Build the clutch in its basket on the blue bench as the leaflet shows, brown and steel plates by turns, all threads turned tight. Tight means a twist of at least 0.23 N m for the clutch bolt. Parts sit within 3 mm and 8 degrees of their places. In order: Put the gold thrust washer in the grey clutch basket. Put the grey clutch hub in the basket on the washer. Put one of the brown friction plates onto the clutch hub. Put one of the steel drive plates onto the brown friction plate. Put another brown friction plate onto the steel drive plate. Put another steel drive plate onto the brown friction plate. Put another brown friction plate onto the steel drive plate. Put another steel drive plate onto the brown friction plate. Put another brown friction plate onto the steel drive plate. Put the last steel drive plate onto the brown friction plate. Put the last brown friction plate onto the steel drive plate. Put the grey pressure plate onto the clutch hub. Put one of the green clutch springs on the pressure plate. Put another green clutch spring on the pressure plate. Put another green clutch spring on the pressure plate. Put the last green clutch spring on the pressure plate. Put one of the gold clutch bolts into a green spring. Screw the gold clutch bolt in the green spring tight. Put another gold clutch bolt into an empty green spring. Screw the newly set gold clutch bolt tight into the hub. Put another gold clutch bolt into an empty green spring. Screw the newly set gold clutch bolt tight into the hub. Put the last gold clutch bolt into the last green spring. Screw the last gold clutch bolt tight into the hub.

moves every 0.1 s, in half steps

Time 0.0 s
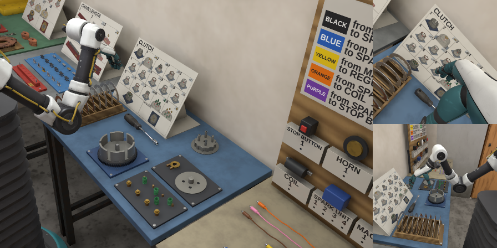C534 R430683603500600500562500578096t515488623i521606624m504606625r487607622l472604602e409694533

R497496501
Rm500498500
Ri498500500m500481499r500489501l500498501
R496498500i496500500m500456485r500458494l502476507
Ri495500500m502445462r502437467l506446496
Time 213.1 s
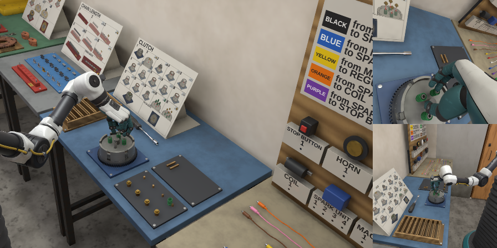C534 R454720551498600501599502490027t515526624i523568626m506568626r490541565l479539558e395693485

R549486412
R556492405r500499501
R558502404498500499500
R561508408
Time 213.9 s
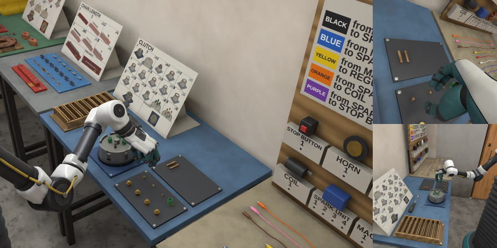C534 R481724514499600500600501490028t515526624i523569626m506568626r490540566l479539559e419702451

R570522416
R569522418
R569522418
R565522420
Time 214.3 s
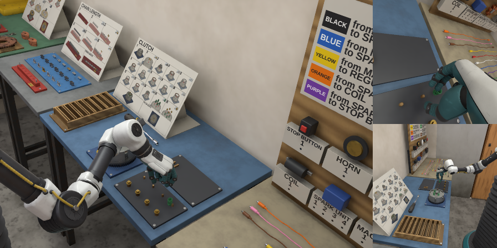C534 R496730497499600500600501490028t515526624i523569626m506568626r490540566l479539559e434695430

R552516436
R534508458
R515502481
hold
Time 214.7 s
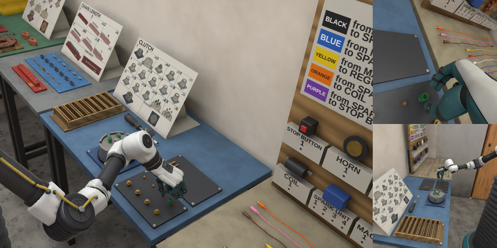C534 R503732489499600500600501490028t515526624i523569626m506568626r490540566l479539560e441687419

hold
hold
hold
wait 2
R499498502
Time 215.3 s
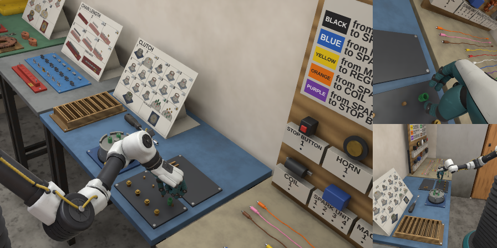C534 R503732489499600500600501490028t515526624i523569626m506568626r490540566l479539560e441687419

hold
hold
hold
R498506499498498499500
R498516499
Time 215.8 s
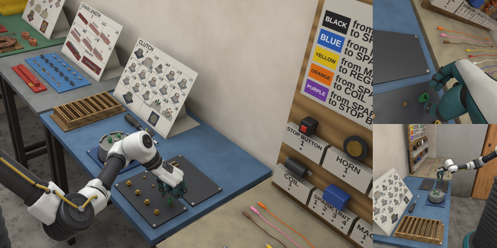C534 R503733489500600500600500491028t515526624i523569626m506568626r490540566l479539559e440688419

R498526499
R498528499499500497500t500504500i500496500m500496500
R497524501t500504499i500497499m500497499r500500499
R497516501t500503500i500496500m500497500r500501500
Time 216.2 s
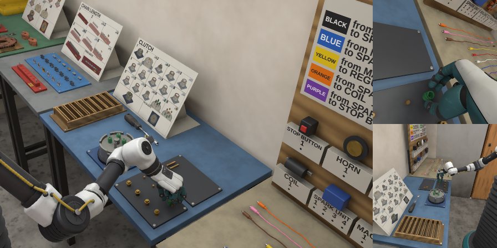C534 R503739489501600499600499491023t515528624i523566625m506566625r490540566l479539559e437692420

Rt500503499i500498499m500498499
Rt500500501i500499500m500499500r500500501
Rt500502500i500499500m500498500r500500499
Rt499502501i500497501m500496501r500499500
Rt500504500i500496500m500496500
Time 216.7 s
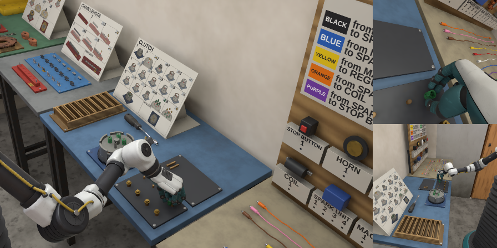C534 R503740489501600499600499491017t515531624i523563626m506563625r490540566l479539560e437692421

R497498501t500504500i500495500m500500499
Rt500505500i500494500m500500499
Rt500500499i500499500m500499500
Rt500504499i499498499m500497500r500501499l500500499
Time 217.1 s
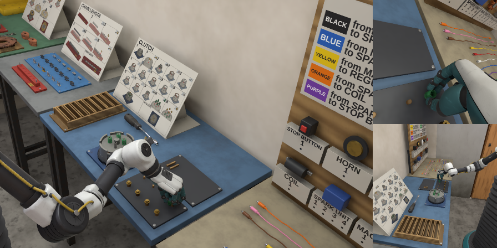C534 R503740489501600499600499491013t515534625i524559626m506563625r490540566l479539560e437692421

Rt501508497i499496498m500494498r500500497l500500497
Rl501500497
Rr500500497
R497498501r500500497l501501497
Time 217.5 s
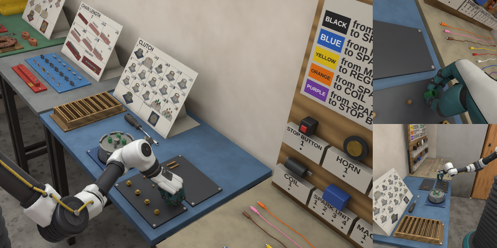C534 R503740489501600499600499491010t515536624i524559626m506562625r490540563l479539557e437692421

Rr500500497
Rr500500497l500500498
Rr500500497l500500498
R497490501
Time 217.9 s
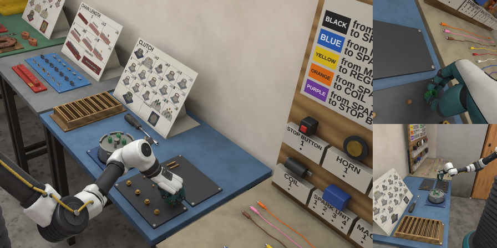C534 R503740489501600499600499491010t515536623i524560626m506562625r490540559l479539554e437692421

R497472501
R493456507t501504499m500498499r499501499l500501499
R484448518503500499500m500499500
R465452540504500500500r500502499
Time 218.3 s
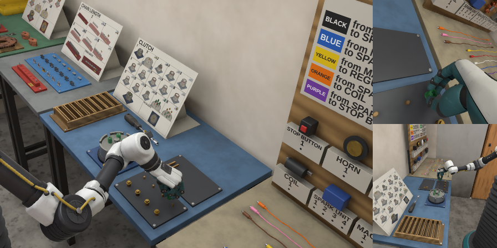C534 R502733491501600500600499491009t515536624i524559625m506560624r490540558l479540552e439690420

R447462561507502500500t500505499l500501500
R432470578510502499500i499495498m500498499
R427472581510500499500t501506498r499501499l500501499
R428474580510500499500
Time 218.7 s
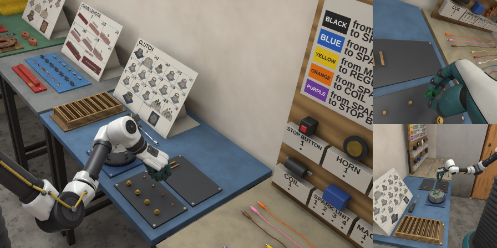C534 R489727505501600507600499490009t515536624i524559625m506560624r490542557l478542552e430698433

R428474580511500498500t501507498
R429474578511500498500
R431474579512500500500
R427474577512500500500
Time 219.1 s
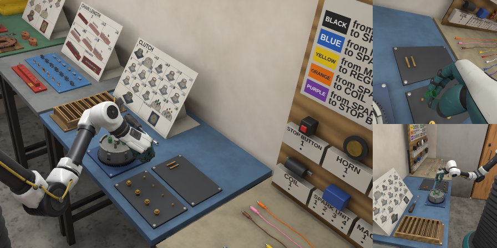C534 R474721523502599515600500490009t515536624i524559625m506560624r490542556l478542551e415705451

R423474572510502499500
R419476564511502498500
R412478556511500498500
R424486542510500499500
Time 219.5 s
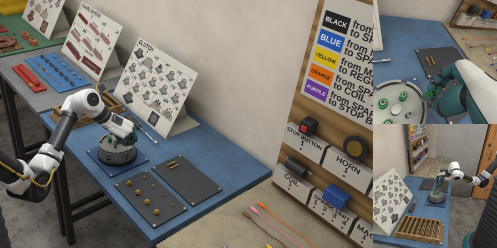C534 R458717537503597522599499489009t515536624i524559625m506560624r490542556l478542551e398706464

R447498528
R474506512503500499500
hold
R497500498502500501500
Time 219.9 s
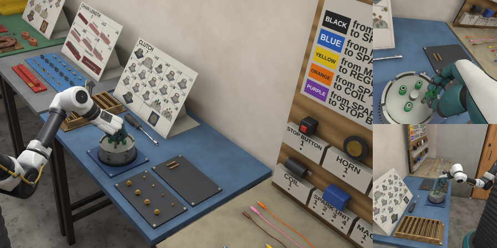C534 R451718541504597525599499489009t515536624i524559625m506560624r490542556l478542551e391706467

hold
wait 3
R496496500
hold
hold
